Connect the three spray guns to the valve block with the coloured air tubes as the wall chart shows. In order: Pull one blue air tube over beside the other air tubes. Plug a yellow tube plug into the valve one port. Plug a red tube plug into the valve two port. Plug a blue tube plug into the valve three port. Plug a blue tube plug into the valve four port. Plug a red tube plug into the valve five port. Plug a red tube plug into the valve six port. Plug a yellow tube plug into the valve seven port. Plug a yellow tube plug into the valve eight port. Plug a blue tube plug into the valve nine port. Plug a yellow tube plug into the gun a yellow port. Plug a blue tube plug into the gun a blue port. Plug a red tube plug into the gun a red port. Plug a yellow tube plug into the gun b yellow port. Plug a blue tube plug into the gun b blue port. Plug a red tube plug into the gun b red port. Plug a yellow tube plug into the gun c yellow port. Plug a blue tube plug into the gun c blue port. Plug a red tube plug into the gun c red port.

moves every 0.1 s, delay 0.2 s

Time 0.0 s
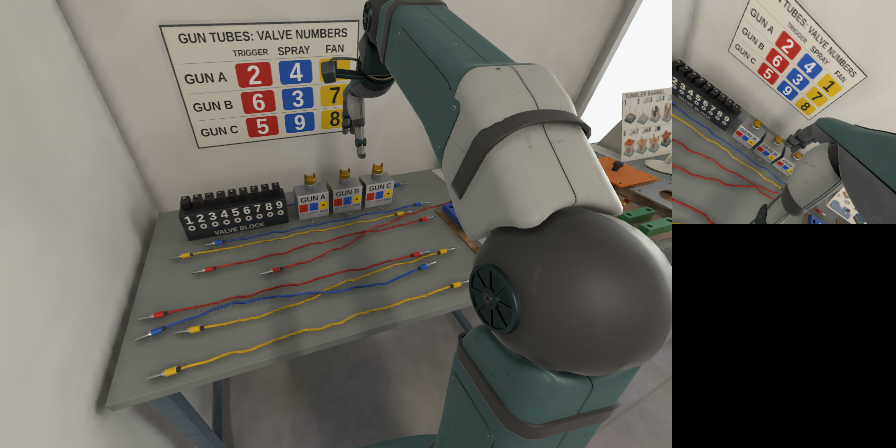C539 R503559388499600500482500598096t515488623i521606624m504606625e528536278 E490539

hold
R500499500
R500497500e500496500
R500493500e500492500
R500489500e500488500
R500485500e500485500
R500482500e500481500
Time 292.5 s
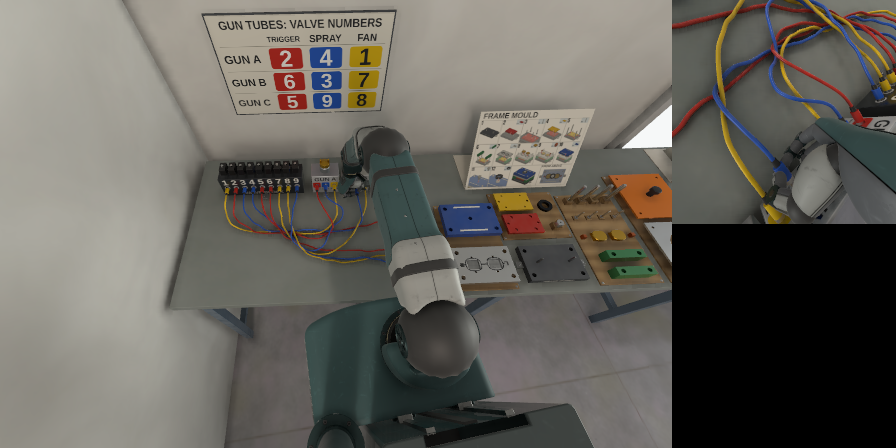C559 R514727421557578525421560491002t519533607i520557608m507545562e517605353 E490559

R499499501508497501500
R500500500506498500500
hold
hold
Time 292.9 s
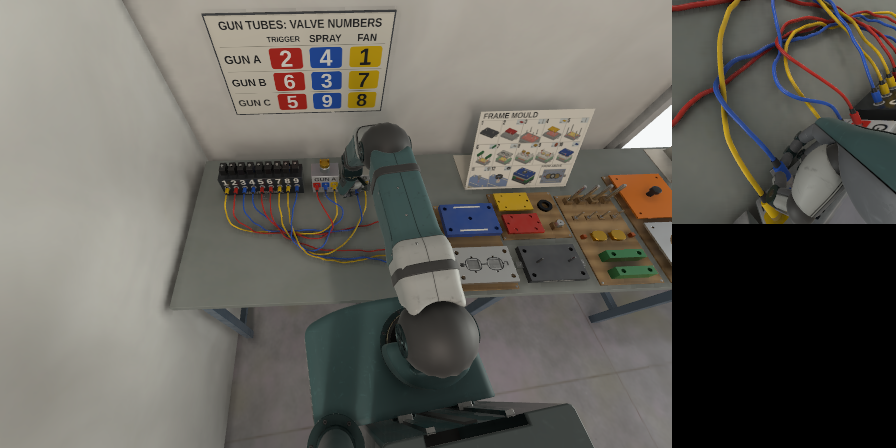C559 R514727422555576536420560494002t519533607i520557608m507545562e517601352 E490559

R500499500500500500500
R500499501t501510496i501490494
R500500504t501511495i501489493
R500500507
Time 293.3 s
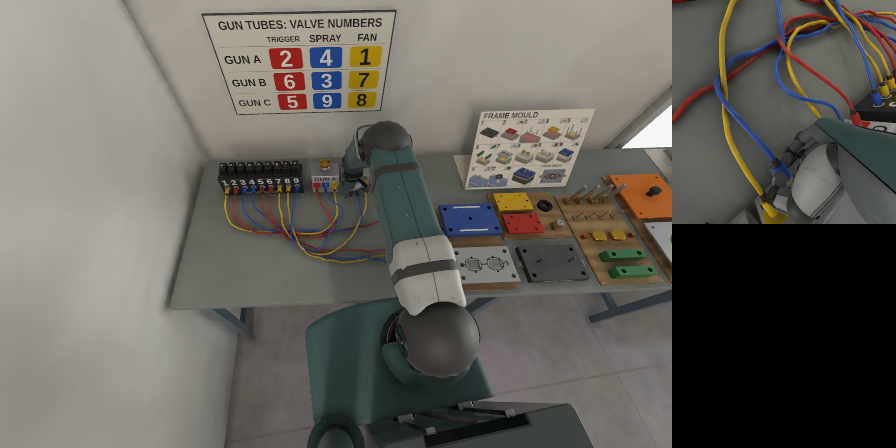C559 R514726422555575537420560495002t518533607i520557608m507545562e517601352 E490559

R500500510
R500499511t501513494i502487492
R500498509t501515492i503485490
Rt500517491i503483488
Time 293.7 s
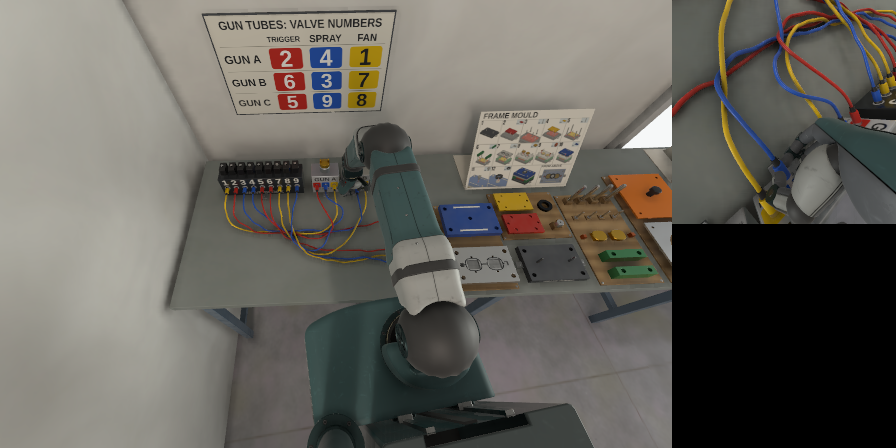C559 R514727425555575536421560494002t520534607i519557608m507545562e517603353 E490559

Rt500519490i504481487
Rt501520488i505479484
Rt501521487i505478483
R500499502t500511494i502488492
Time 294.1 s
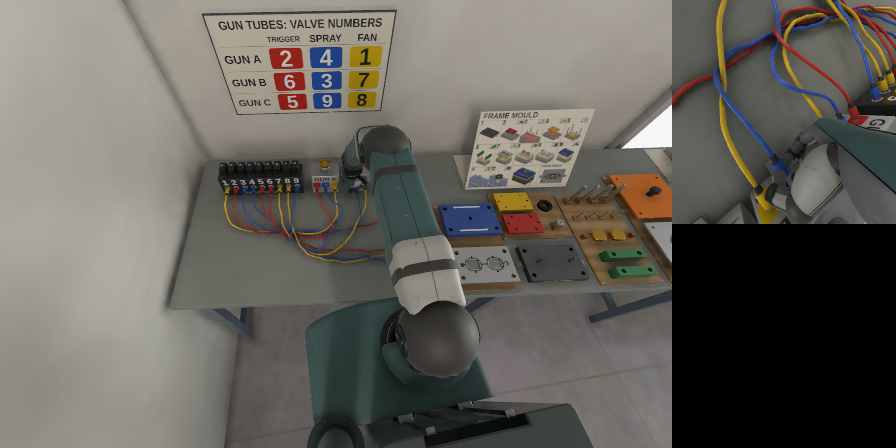C559 R514727426555575537421560494001t520535606i519557609m507545562e517603353 E490559

R500499501t500499500i500499500
R500499500t500498500i500502500
Rt500496501i500504500
R500500498t500497500
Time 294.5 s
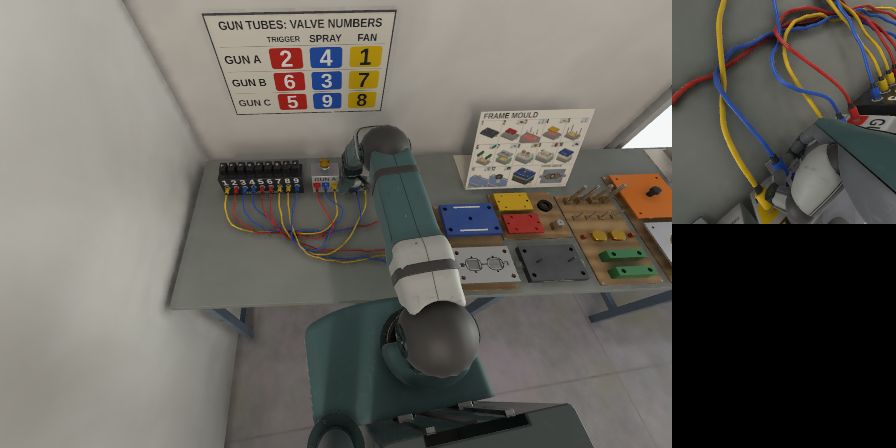C559 R514727426555575537421560494003t520534606i518558609m507545562e517603353 E490559

R500501492
R499501487t499501500i500502500m500499504
R499501485t498502500i500501499m500499506
R499500489m500500506
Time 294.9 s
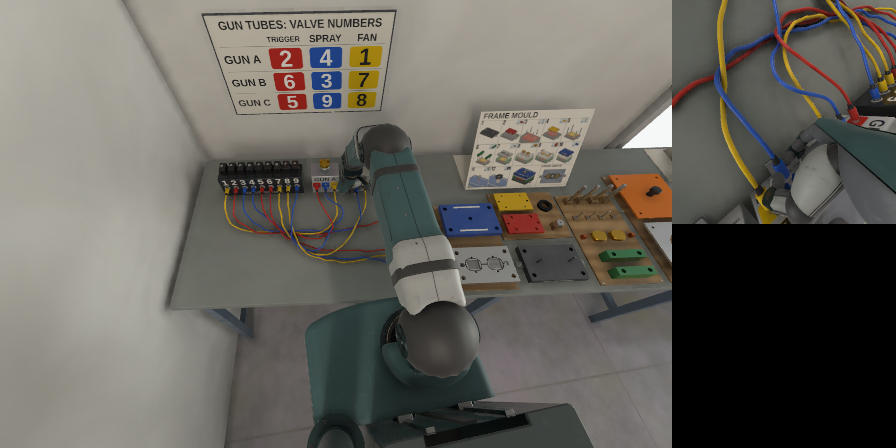C559 R514727423555575537420560495007t520530606i518561609m507545563e517601352 E490559

R500501494m500500506
Rt499500500m499500505
Rm499500504
Rt499504500i500495500m500500503
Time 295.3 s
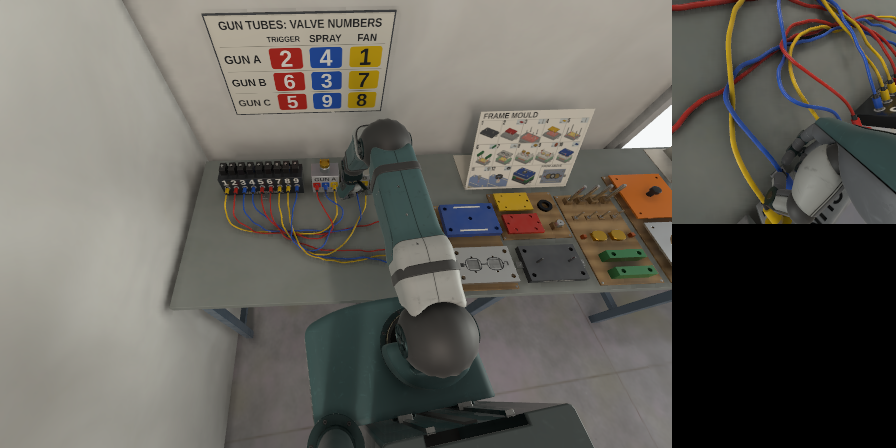C559 R514727420554575537420560495006t519532607i518562608m507544571e516599352 E490559

hold
R501499500t500504500i500495500m500500501
Rt500498500i501495500
Ri501495500
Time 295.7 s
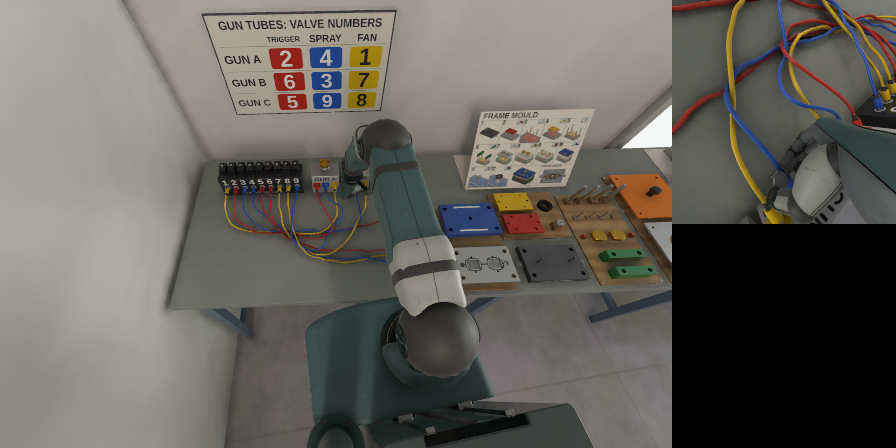C559 R514727420554575537420560495001t518535607i518558608m506544574e516599352 E490559

Ri501495500
Rt500503498i500497498
Rt501511495i501492494m500500497
Rt502518491i503486490
